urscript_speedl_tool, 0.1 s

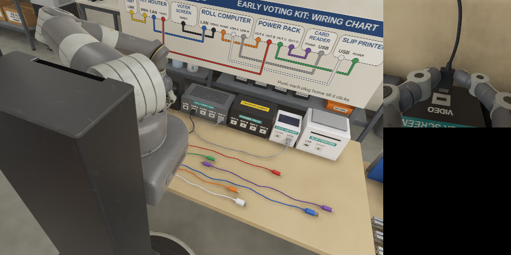R -98 721 976, 6 99 8, -96 3 27, 15, tips 0 -20 176, 30 98 175, 0 18 177, -30 98 175. Base. Camera 775, 4 66 75, 100 -6 0

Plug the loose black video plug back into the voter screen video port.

speedl(in_tool([-0.015, -0.005, 0.002, 0.00, 0.00, 0.00]), a=5)
rq_move(253)
set_thumb([0.000, 0.000, 0.000])
set_index([0.000, 0.000, 0.000])
set_middle([0.000, 0.000, 0.000])
set_ring([0.000, 0.000, 0.000])
set_base([0.000, 0.000, 0.00])
